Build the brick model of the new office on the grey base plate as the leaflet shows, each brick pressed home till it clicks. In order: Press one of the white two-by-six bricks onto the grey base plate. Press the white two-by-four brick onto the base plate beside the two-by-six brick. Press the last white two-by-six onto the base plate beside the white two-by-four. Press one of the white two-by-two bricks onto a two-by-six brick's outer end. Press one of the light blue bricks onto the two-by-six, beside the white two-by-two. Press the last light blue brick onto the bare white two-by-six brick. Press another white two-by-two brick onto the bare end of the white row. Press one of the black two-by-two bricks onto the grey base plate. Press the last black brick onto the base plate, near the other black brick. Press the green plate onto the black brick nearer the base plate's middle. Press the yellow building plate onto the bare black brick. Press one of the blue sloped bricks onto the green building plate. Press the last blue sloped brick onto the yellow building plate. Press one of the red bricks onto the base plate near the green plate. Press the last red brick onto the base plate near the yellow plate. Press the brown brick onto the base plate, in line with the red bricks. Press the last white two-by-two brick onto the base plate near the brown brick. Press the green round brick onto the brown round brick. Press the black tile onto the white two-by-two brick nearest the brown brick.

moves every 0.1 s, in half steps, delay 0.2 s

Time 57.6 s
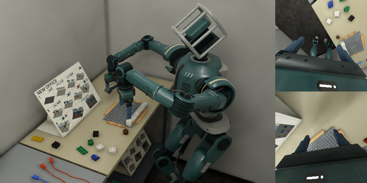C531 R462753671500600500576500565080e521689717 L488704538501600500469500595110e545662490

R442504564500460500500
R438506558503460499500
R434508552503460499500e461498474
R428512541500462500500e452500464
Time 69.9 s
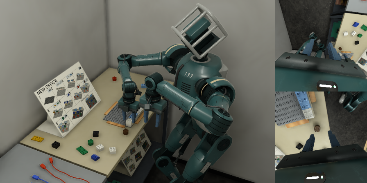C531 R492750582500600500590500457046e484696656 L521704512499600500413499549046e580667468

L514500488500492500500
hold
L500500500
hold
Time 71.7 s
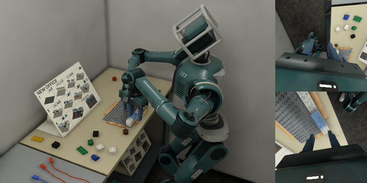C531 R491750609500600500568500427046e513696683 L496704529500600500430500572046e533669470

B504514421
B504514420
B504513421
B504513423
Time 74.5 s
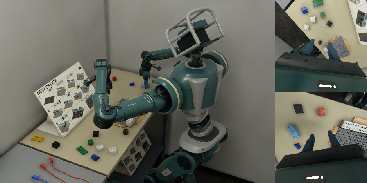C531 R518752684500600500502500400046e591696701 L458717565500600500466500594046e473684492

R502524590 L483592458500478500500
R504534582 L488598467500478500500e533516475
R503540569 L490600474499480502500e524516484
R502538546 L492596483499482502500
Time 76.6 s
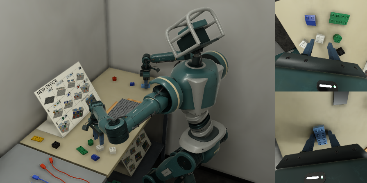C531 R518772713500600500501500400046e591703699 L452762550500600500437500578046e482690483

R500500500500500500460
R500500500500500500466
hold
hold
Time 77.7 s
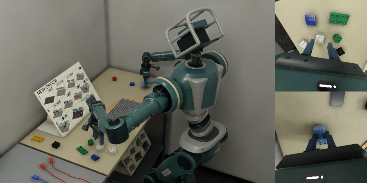C531 R518765710500600500506500400031e592700700 L452762550500600500437500578046e482690483

R490472422500464500500
R490482417500464500500
R492486418498466499500
R490488417498464499500
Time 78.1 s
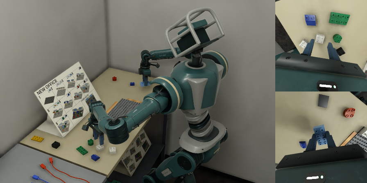C531 R516757694500600501532501405031e590698700 L452762550500600500437500578046e482690483

R490492417500464500500
R490496417500464500500
R490498417498464499500
R490500417498464499500
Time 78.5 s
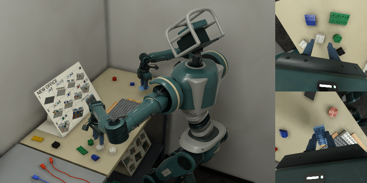C531 R514755675500600501557501418031e584698698 L452762550500600500437500578046e482690483

R493504416500464500500
R493508416500464500500e459502480
R491510420497464501500e458502477
R490516426497466501500
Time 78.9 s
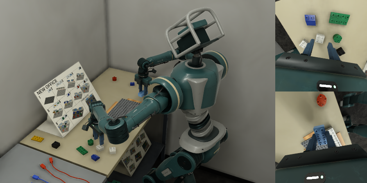C531 R512756657500600501577500437031e575698694 L452762550500600500437500578046e482690483

R493522436500472500500
R497528457500482500500
R499530478
R499518493
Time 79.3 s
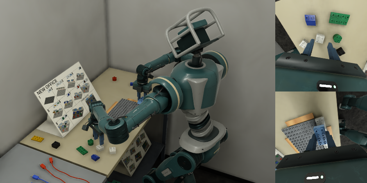C531 R510760642500600500590500457031e567701689 L452762550500600500437500578046e482690483

R498506499500500500500
hold
hold
R502502501
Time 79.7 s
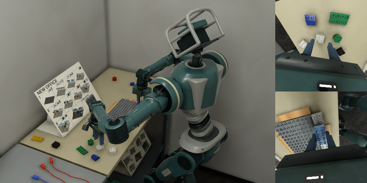C531 R510763640500600500591500458031e567702688 L452762550500600500437500578046e482690483

R502504501500498500500
R500508500
R500508500
R500506500
hold
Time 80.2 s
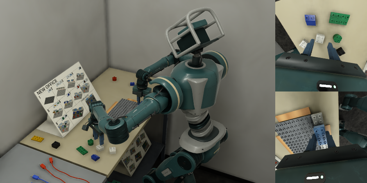C531 R510765640500600500591500459031e567703688 L452762550500600500437500578046e482690483

hold
hold
R500502500500500500510
hold
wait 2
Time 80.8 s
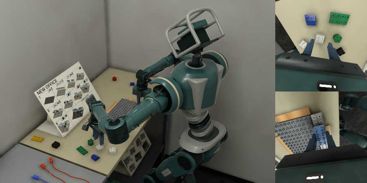C531 R510765640500600500591500458037e567703688 L452762550500600500437500578046e482690483

R500496500
R500478500
R500462500
R501472498
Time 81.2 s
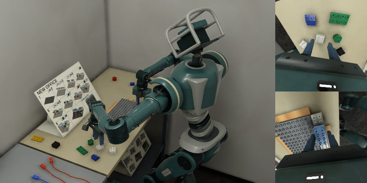C531 R510764640500600500591500459041e567702689 L452762550500600500437500578046e482690483

hold
hold
R500500500500500500472
hold
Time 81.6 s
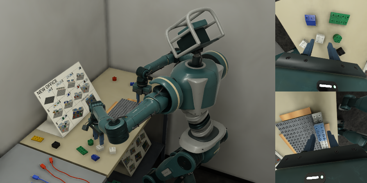C531 R510760640500600500591500459041e567700689 L452762550500600500437500578046e482690483

hold
hold
hold
hold
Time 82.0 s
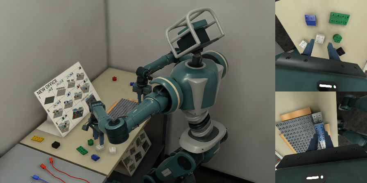C531 R511760640500600500591500459013e567700689 L452762550500600500437500578046e482690483

hold
R500506500
R500514500
R500518500
R500522500
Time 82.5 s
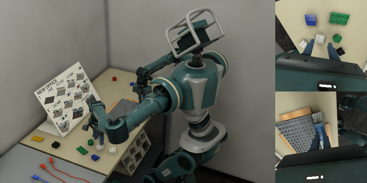C531 R510761640500600500591500459013e567701689 L452762550500600500437500578046e482690483

R500528500
R500534500
R500534500
R500538500
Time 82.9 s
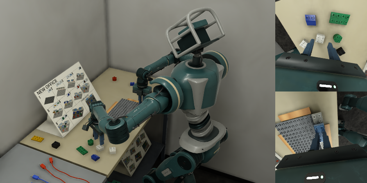C531 R510761640500600500591500458013e567701689 L453762550500600500437500578046e482689483

L497502501500500500500
hold
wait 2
R500520500 L501526498
R500502504 L503550497500502500500
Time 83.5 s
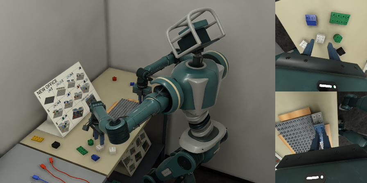C531 R510761640500600500591500458013e567701689 L453762550500600500437500578046e482689483

R499482522500504500500 L503552497
R499464543500508500500 L503540499500502500460
R500462572500512500500 L502522501500502500460
R498470600500518500533 L500508500500500500460
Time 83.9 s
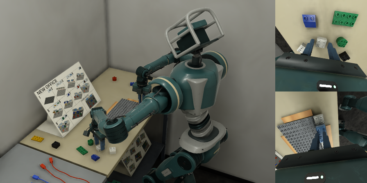C531 R510758645500600500590500456013e569699691 L453772549500600500438500579044e480689484

R500478611500520500500 L500502500500500500466
R500484611500520500500
R500488611500520500500
R500492611502520501500
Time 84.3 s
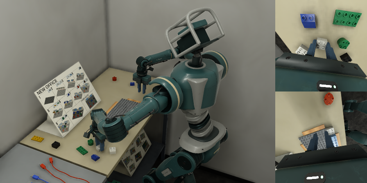C531 R510752668500600500582500443033e579695697 L453773549500600500439500579031e479689485

R500494611502520501500
R500496611500520500500
R499496608501520498500
R499498598503518499500
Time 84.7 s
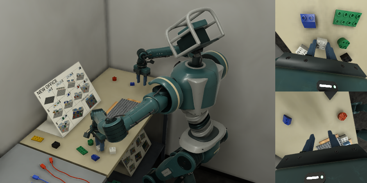C531 R510750692500600499573500431046e585694699 L453773549500600500439500579031e479689485

R500498576502512501500
R499500552502508501500
R498500525
R499500508
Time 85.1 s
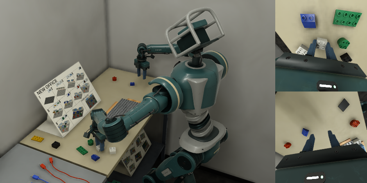C531 R510750709500600500565500424046e584693699 L454773549500600500439500579031e479689485

hold
hold
L501476507
L504454517500498500500
L511444544500494500500
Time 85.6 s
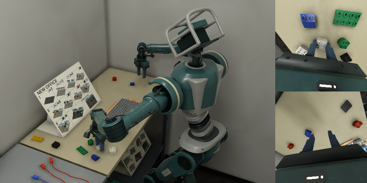C531 R510750711500600500565500424046e584693699 L454773549500600500439500579031e480689485

L519448571500492500500
L526456587500490500500
L529466593500488500500
L531474594500488500500e442480579
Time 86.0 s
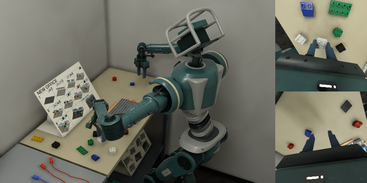C531 R510750710500600500565500424046e584693699 L457761561500600500435500576031e472688492

Re502498501 L535478596503490499500e442474588
L538484595503490499500
L540486594500488500500
L546488596500488500500
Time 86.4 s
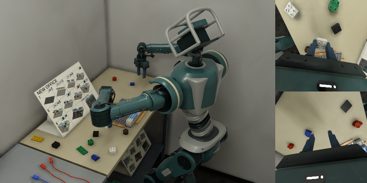C531 R510750710500600500565500424046e584693699 L464755582500600500429500570031e460683511

L547492592503488499500
L551494589503488499500e483486606
L553494588500488500500
L555496589500490500500
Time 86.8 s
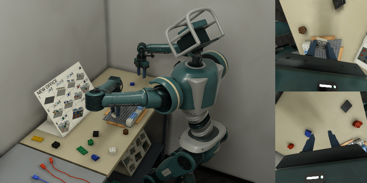C531 R510750710500600500565500424046e584693699 L475753602500600500423500563031e454680535

L558500588501490498500
L561502585503488499500
L564504584502488501500
L565504581502488501500e528500597
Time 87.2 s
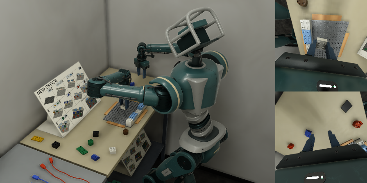C531 R510750710500600500565500424046e584693699 L487753622500600499418501557031e455680559

L567506577502488501500e536500594
L570512576500490500500e543508593
L569516573501490498500
L565522565503490499500
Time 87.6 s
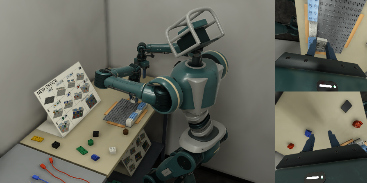C531 R510750710500600500565500424046e584693699 L502754639500600500413500549031e463681581

L556528552502492501500
L536532533
L516530518
L504518506
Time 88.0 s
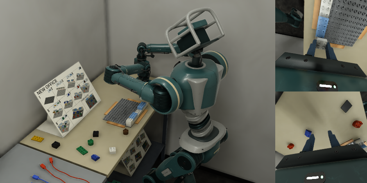C531 R510750710500600500565500424046e584693699 L516759652500600500410500543031e473686595

hold
hold
L497504492
L494508489
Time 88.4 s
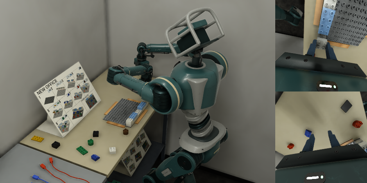C531 R510750710500600500565500424046e584693699 L517763654500600500410500543031e473687596

L495512487
L494512489
L497510492
L499508497
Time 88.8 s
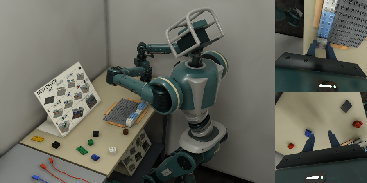C531 R510750710500600500565500424046e584693699 L516765651500600500410500543031e472688594

L500506500
L500506500
hold
hold
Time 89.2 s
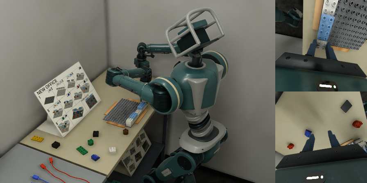C531 R510750710500600500565500424046e584693699 L516766651500600500410500543031e472689594

L502504501
L502502501
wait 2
L500506500
L500510500
L500512500
L500514500
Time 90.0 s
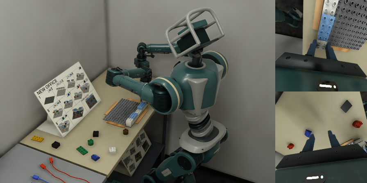C531 R510750710500600500565500424046e584693699 L516766651500600500410500543031e472689594

L500516500
L500516500
hold
hold
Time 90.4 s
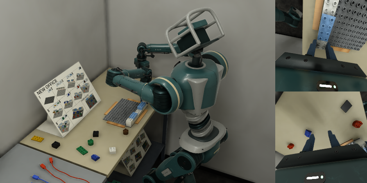C531 R510750710500600501565500424046e584693699 L516767651500600500410500543031e472689594

L500510500
L500504500500500500515
hold
hold
hold
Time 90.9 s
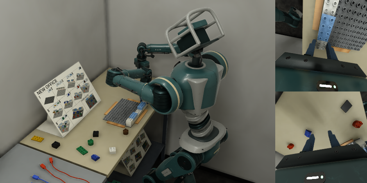C531 R510750710500600500565500424046e584693699 L516768651500600500410500543044e472689594

L500494500
L500476500
L495458496
L478456480500496500500
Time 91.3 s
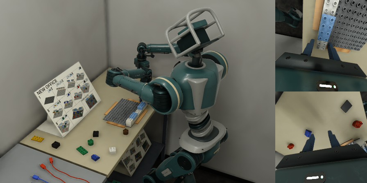C531 R510750710500600500565500424046e584693699 L516765651500600500410500543046e472688594

L461464459500492500500
L443474440500490500500
L432482429500488500500
L426488424500486500500e456480409
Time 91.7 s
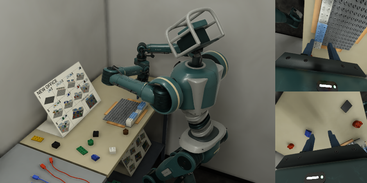C531 R510750710500600500565500424046e584693699 L508757643500600500408500538046e464683584

L427492423498486499500
L427494423498486499500
L427498423500486500500
L427500423500484500500
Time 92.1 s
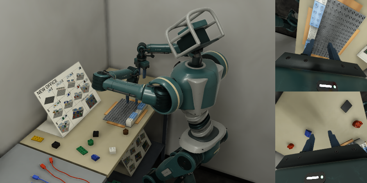C531 R510750710500600500565500424046e584693699 L491755626500600500404500528046e456680563

L427502423498486499500
L426504424498486499500e499498402
L426506424499486502500
L426508424499486502500
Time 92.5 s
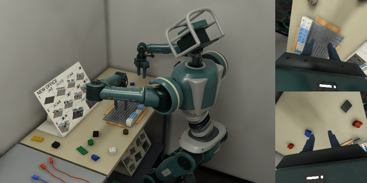C531 R510750710500600500565500424046e584693699 L475755609501600500401501517046e453680539

L427510423498486499500
L427514423498486499500
L430518426500486500500
L432524429499486502500
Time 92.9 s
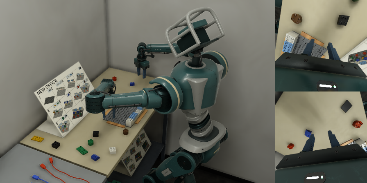C531 R510750710500600500565500424046e584693699 L459757592501600500400501506046e457683519

L438530436499488502500
L456532455500492500500
L475530476
L491518492
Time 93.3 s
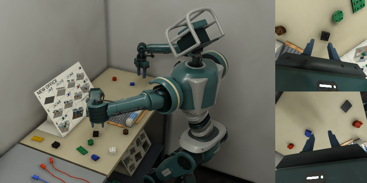C531 R510750710500600500565500424046e584693699 L446764579500600500400500498046e461686509

hold
hold
hold
L502518501
L502536501e493502512
